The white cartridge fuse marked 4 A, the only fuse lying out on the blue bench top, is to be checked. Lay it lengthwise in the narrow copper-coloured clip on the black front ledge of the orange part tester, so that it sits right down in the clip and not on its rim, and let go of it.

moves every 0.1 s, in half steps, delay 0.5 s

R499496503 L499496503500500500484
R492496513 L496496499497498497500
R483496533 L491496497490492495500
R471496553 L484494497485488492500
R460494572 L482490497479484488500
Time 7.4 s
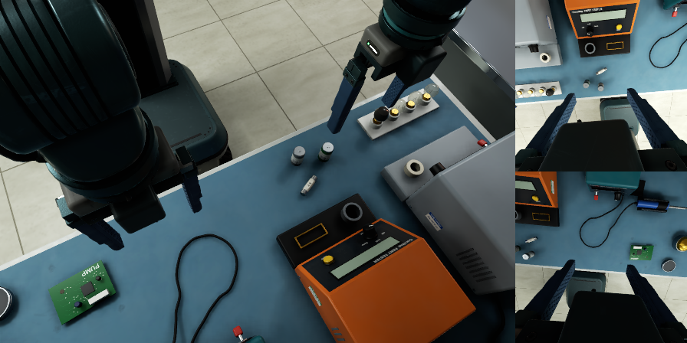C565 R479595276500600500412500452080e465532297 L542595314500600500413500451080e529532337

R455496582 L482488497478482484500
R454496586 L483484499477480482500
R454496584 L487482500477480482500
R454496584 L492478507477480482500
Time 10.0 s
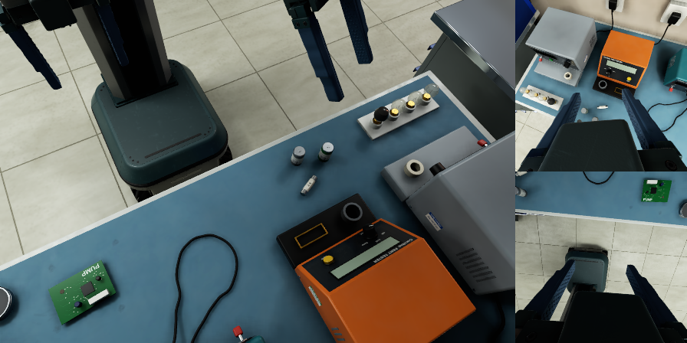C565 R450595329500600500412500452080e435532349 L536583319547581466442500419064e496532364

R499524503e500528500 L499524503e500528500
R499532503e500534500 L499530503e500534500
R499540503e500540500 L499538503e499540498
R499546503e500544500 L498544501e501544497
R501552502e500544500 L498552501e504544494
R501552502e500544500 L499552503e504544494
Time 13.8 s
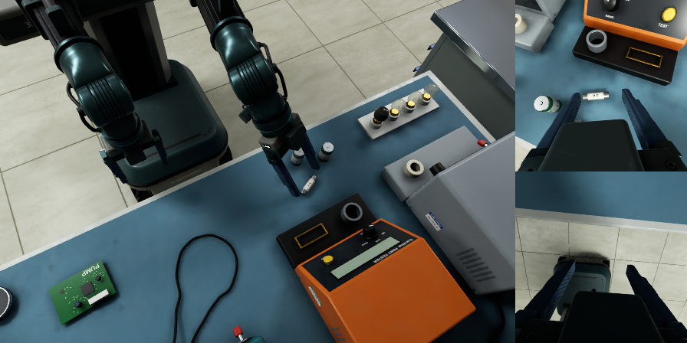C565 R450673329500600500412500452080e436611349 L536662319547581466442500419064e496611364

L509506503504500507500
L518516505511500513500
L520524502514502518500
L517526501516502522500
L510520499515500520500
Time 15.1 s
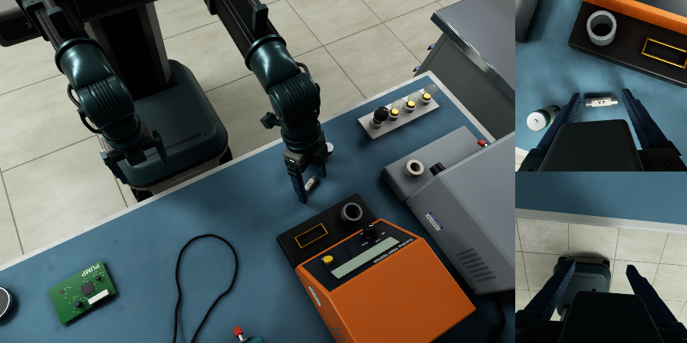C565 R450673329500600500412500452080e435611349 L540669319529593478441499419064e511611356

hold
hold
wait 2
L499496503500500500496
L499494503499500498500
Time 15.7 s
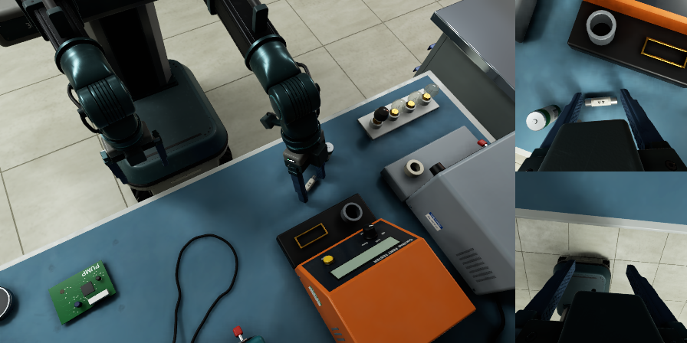C565 R450673329500600500412500452080e435611349 L540669319529593478441500419051e511611356

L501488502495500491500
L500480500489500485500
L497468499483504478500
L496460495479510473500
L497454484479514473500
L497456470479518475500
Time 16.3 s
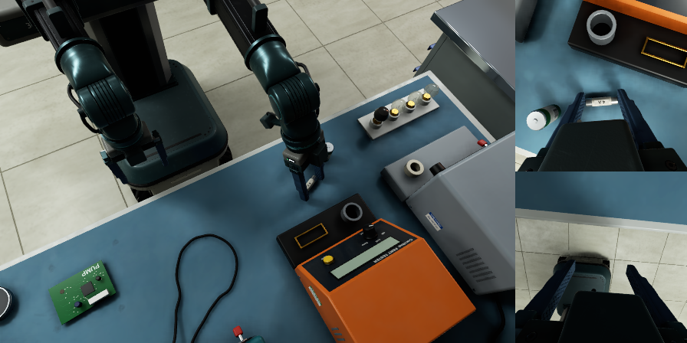C565 R450673329500600500412500452080e435611349 L540669319530593478441500419050e509611356

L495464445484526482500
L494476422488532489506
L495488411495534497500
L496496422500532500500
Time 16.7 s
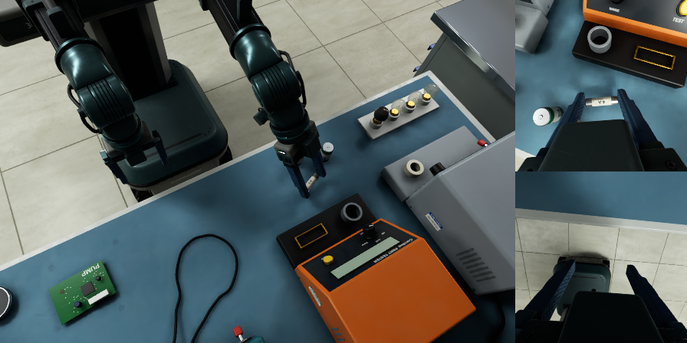C565 R450673329500600500412500452080e435611349 L540663318544583465437500422051e501611364

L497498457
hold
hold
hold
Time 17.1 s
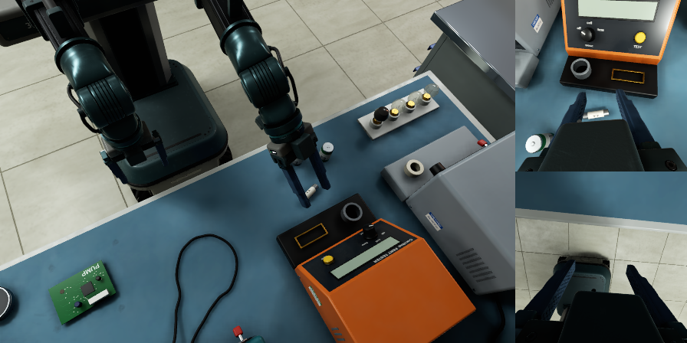C565 R450673329500600500412500452080e435611349 L539657304543573447423500437046e502611359

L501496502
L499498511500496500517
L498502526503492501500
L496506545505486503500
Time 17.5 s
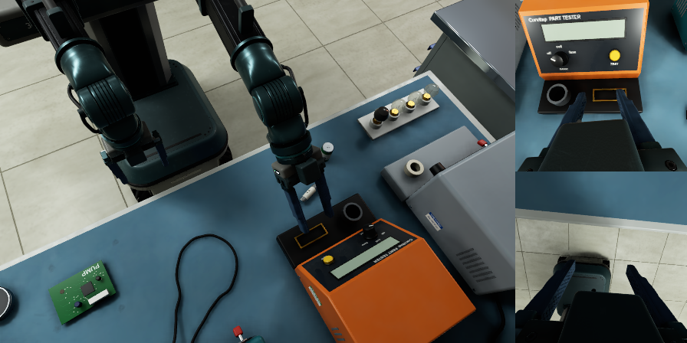C565 R450673329500600500412500452080e435611349 L539657296537573443416501445047e505611355

L497508562506478504500
L495510571506474506500
L497510568506476506500
L497508558506480506500
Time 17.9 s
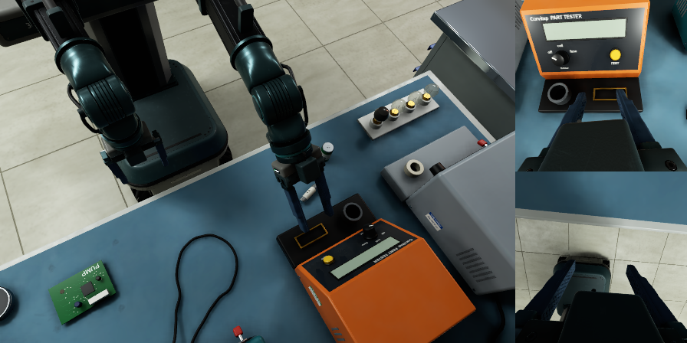C565 R450673329500600500412500452080e435611349 L539657298538574444417500444047e504611356

L498506545504484505500
L498502528503490503500
L500500513
hold
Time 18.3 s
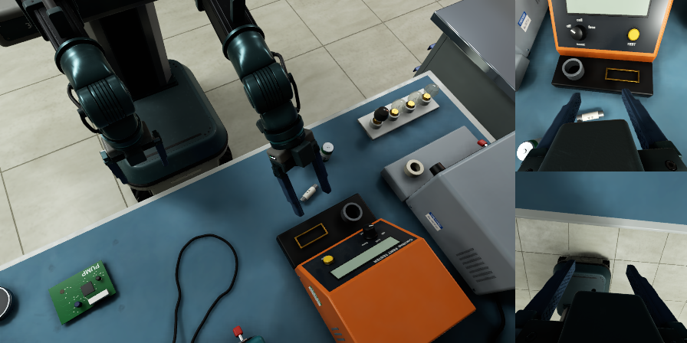C565 R450673329500600500412500452080e435611349 L538660311543578454427500431064e500611363

hold
hold
hold
hold
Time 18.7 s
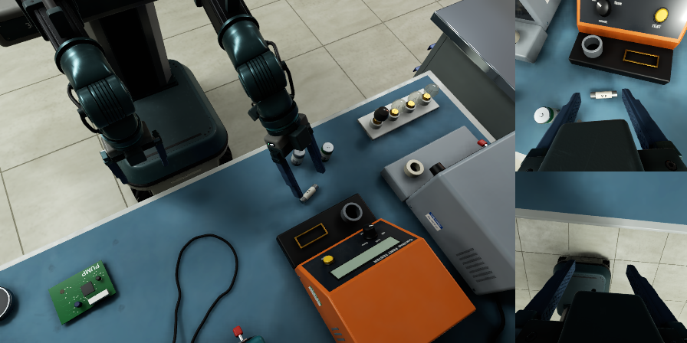C565 R450673329500600500412500452080e435611349 L538661319545580461435500424064e499611366

L498496501
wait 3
L502508493506498506500
L504518486511496513500
L510526484516496518500
L509528489517498522500
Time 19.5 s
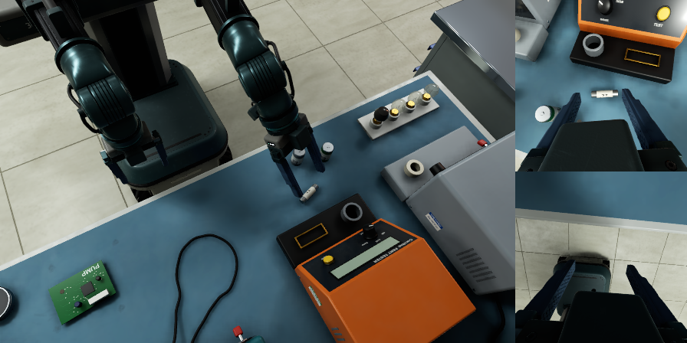C565 R450673329500600500412500452080e435611349 L538661319545580461435500424064e499611366

L508522491517500520500
L504514494513500515500
L502506499507500508500
hold
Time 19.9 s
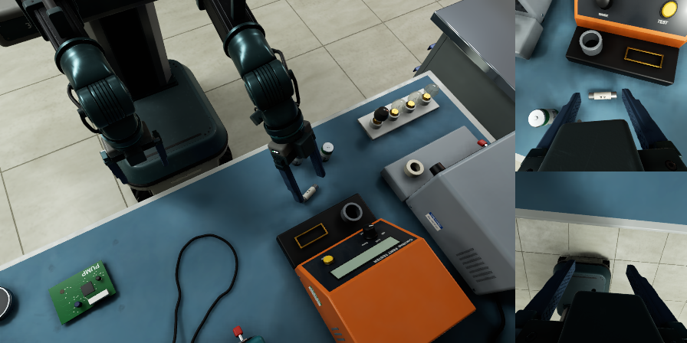C565 R450673329500600500412500452080e435611349 L539665316539587468436500423064e504611359

hold
L498496501500500500483
hold
hold
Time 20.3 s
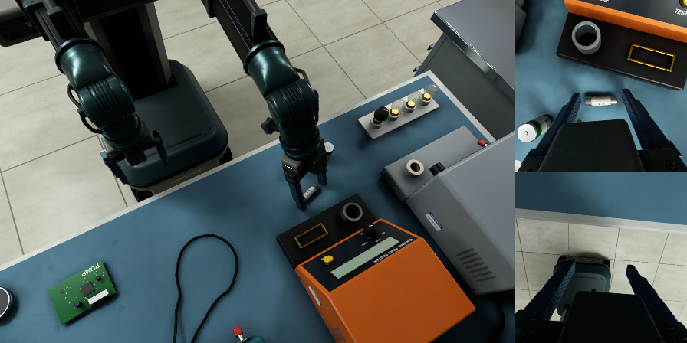C565 R450673329500600500412500452080e435611349 L540669314528593477436500423064e511611352

hold
hold
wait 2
L499496503500500500496
hold
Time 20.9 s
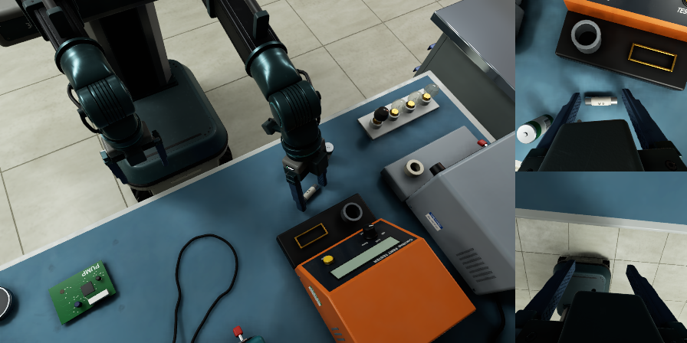C565 R450673329500600500412500452080e435611349 L540669315528593477436500423057e511611352

hold
L500496500
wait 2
L499490503494500494500
L499480503487500485500
L498470501483502480500
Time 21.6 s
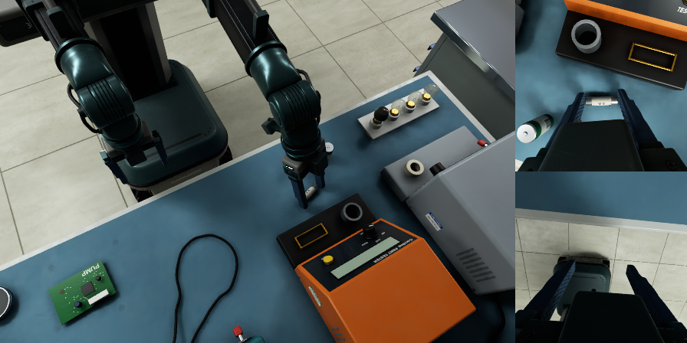C565 R450673329500600500412500452080e435611349 L540669315528593477436500423050e511611352

L499464496480508477500
L497458490477512476500
L496456480478516478500
L495462458482522483500
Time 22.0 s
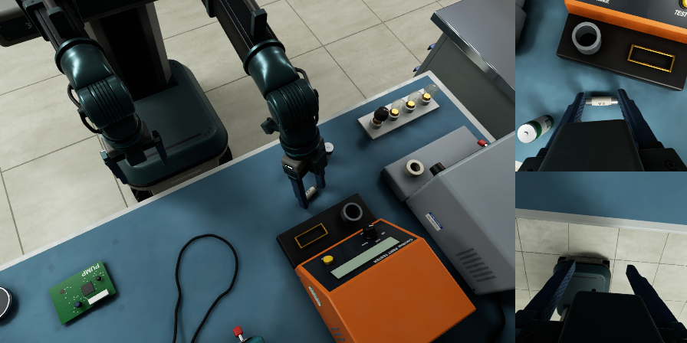C565 R450673329500600500412500452080e435611349 L540668315533590473436500423050e508611355

L496472436487528487500
L496486423494530494500
L496496423500530500500
L497502438503524503500
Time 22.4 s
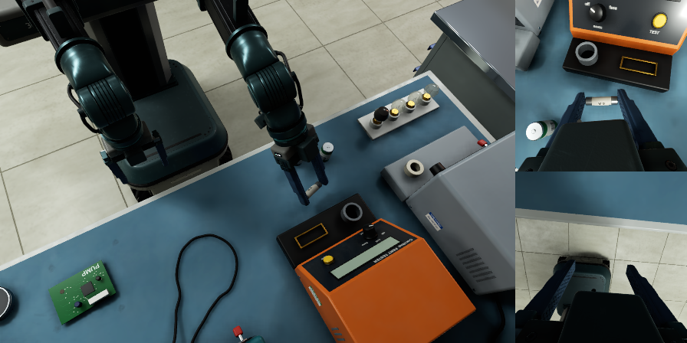C565 R450673329500600500412500452080e435611349 L540660312544578456430500429050e501611363

L497504457503516503500
L495500478
L498498494
L499496503500500500500
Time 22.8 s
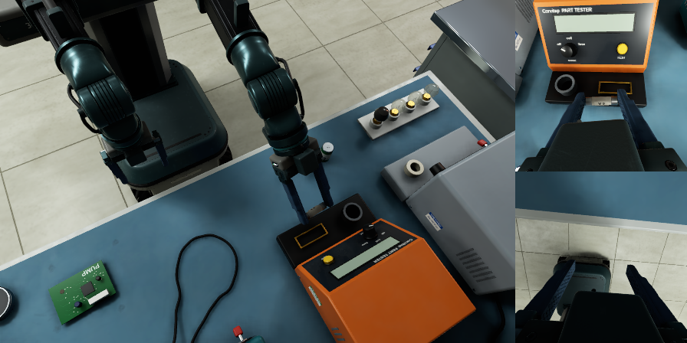C565 R450673329500600500412500452080e435611349 L539657296537574444416500445050e505611355

hold
hold
hold
L498504501505496503500
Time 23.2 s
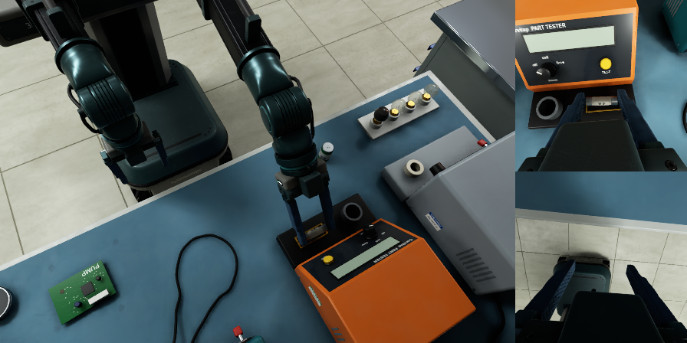C565 R450673329500600500412500452080e435611349 L539658290532575442413500451050e508611349

L498510501508494506500
L496514501511494507500
L498514501513494506500
L498512501510496505500
L501508502508498506500
L499504503
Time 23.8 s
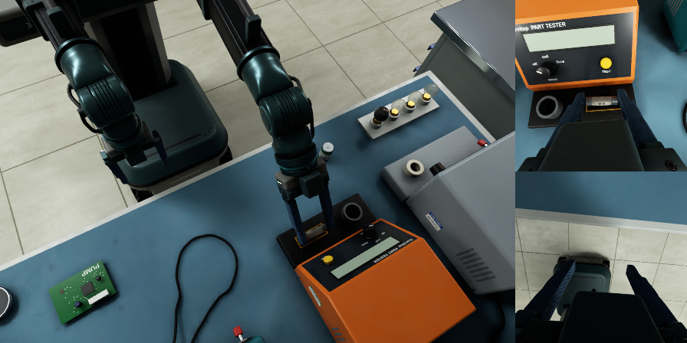C565 R450673329500600500412500452080e435611349 L538659290532577445414500450050e508611348

hold
hold
L501496502
hold
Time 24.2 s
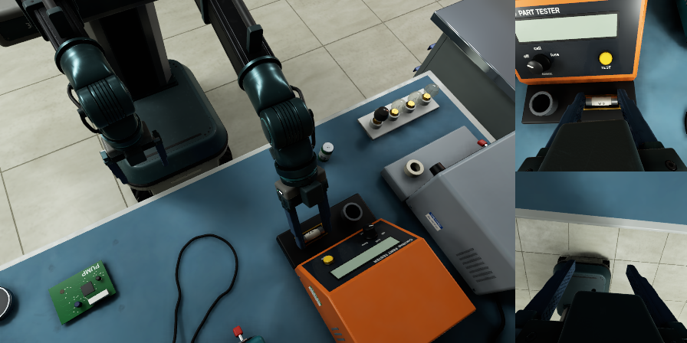C565 R450673329500600500412500452080e435611349 L538662290530582452415500447050e509611343

hold
hold
L501496502
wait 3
L499496503500500500514
hold
hold
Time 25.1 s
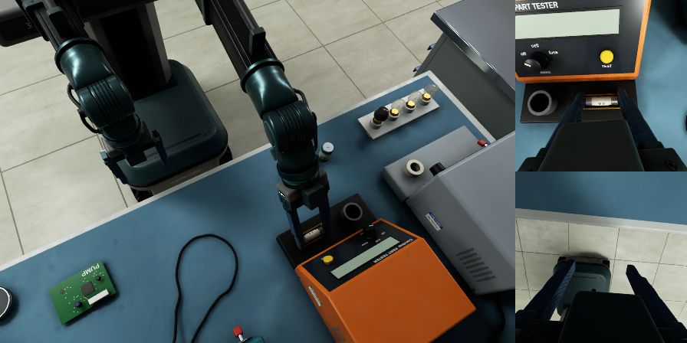C565 R450673329500600500412500452080e435611349 L538663290530583453415500447050e509611343

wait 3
L498492501497500497500
L497482503492500494500
L492472515484500490500
L485462532479500486500
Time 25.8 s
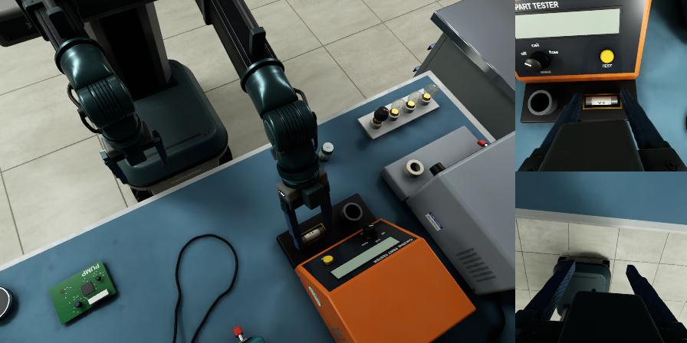C565 R450673329500600500412500452080e435611349 L538663290530583453415500447064e509611343

L475458546479500486500
L468464557482500489500
L469474554487500494500
L475482546492500496500
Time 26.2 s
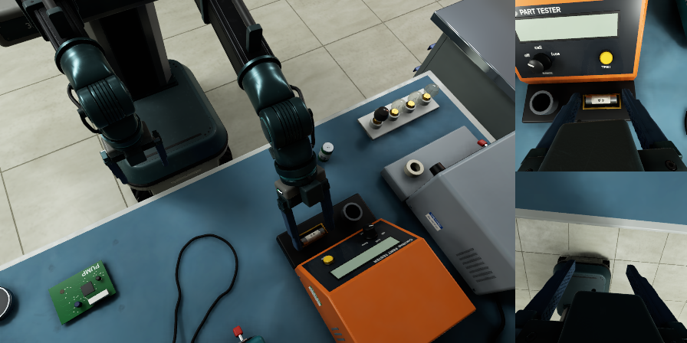C565 R450674329500600500412500452080e435611349 L538660291533579448415500447064e507611347

L484490528495500497500
hold
L499496503
hold
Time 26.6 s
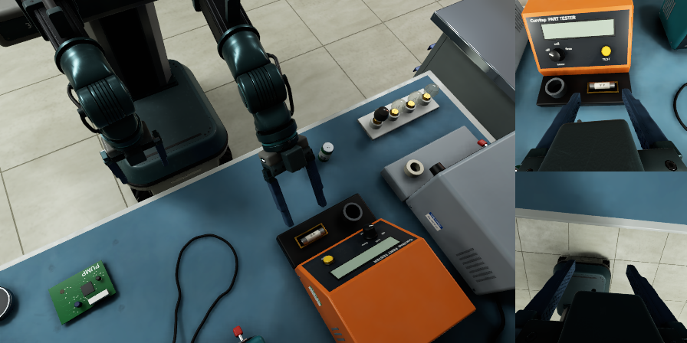C565 R450673329500600500412500452080e435611349 L532653302539568438415500447064e497611364

hold
L499498503
hold
hold
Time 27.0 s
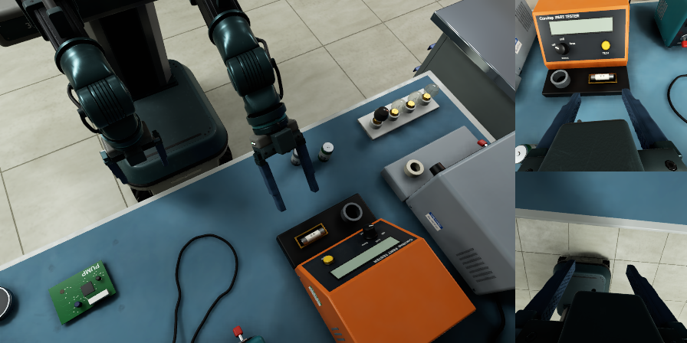C565 R450673329500600500412500452080e435611349 L530652306540566437415500447064e495611369

hold
hold
hold
hold
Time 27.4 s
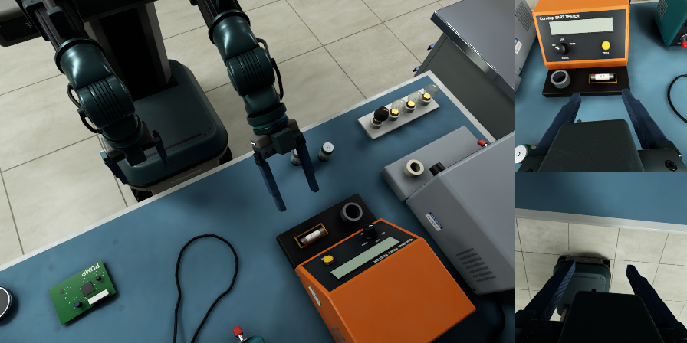C565 R450673329500600500412500452080e435611349 L530652306540566437415500447064e495611369

hold
hold
hold
hold
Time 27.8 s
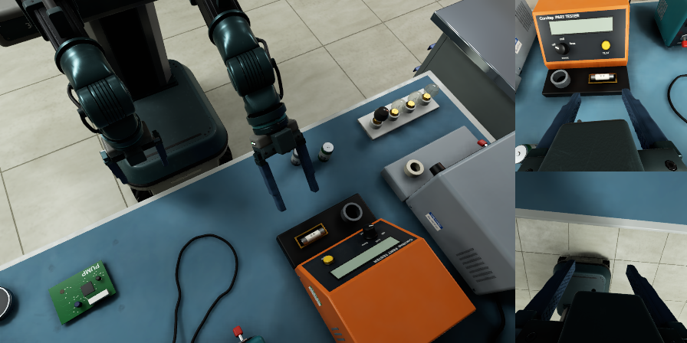C565 R450673329500600500412500452080e435611349 L530652306540566437415500447064e495611369

done
